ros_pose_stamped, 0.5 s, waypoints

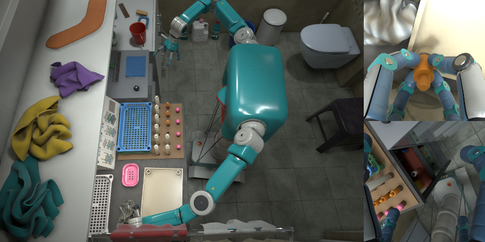R 455 -269 228, 32 21 -92, -90 -22 -37, 126, tips 0 -75 122, 58 0 123, 0 77 121, -58 0 123. L 468 643 46, 1 -1 -100, -39 -92 0, 17, tips 0 14 123, 16 0 123, 0 -16 122, -15 0 123. Base. Camera 297 636 1316, 3 -42 -91, -100 -9 1
right_pose: {position: {x: 0.4553, y: -0.2690, z: 0.2280}, orientation: {x: -0.778, y: 0.597, z: -0.064, w: 0.187}}
right_gripper: {position: 0.1261}
right_thumb: {thumb_x: 0.0000, thumb_y: -0.0751, thumb_z: 0.1218}
right_index: {index_x: 0.0580, index_y: 0.0000, index_z: 0.1234}
right_middle: {middle_x: 0.0000, middle_y: 0.0771, middle_z: 0.1211}
right_ring: {ring_x: -0.0576, ring_y: 0.0000, ring_z: 0.1231}
left_pose: {position: {x: 0.4676, y: 0.6427, z: 0.0455}, orientation: {x: 0.980, y: -0.198, z: 0.006, w: 0.001}}
left_gripper: {position: 0.0166}
left_thumb: {thumb_x: 0.0000, thumb_y: 0.0144, thumb_z: 0.1227}
left_index: {index_x: 0.0156, index_y: 0.0000, index_z: 0.1228}
left_middle: {middle_x: 0.0000, middle_y: -0.0156, middle_z: 0.1223}
left_ring: {ring_x: -0.0148, ring_y: 0.0000, ring_z: 0.1225}
base: {forward: 0.0000, left: 0.0000, turn_left: 0.000}

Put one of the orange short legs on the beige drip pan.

right_pose: {position: {x: 0.4554, y: -0.2684, z: 0.2280}, orientation: {x: -0.778, y: 0.597, z: -0.064, w: 0.183}}
right_thumb: {thumb_x: 0.0000, thumb_y: -0.0752, thumb_z: 0.1217}
right_index: {index_x: 0.0574, index_y: 0.0000, index_z: 0.1230}
right_middle: {middle_x: 0.0000, middle_y: 0.0772, middle_z: 0.1210}
right_ring: {ring_x: -0.0564, ring_y: 0.0000, ring_z: 0.1235}
left_pose: {position: {x: 0.4674, y: 0.6433, z: 0.0337}, orientation: {x: 0.980, y: -0.198, z: -0.001, w: 0.000}}
left_gripper: {position: 0.0013}
left_thumb: {thumb_x: 0.0000, thumb_y: 0.0028, thumb_z: 0.1171}
left_index: {index_x: -0.0008, index_y: 0.0000, index_z: 0.1143}
left_middle: {middle_x: 0.0000, middle_y: -0.0005, middle_z: 0.1151}
left_ring: {ring_x: 0.0005, ring_y: 0.0000, ring_z: 0.1142}
base: {forward: 0.0001, left: 0.0000, turn_left: -0.001}
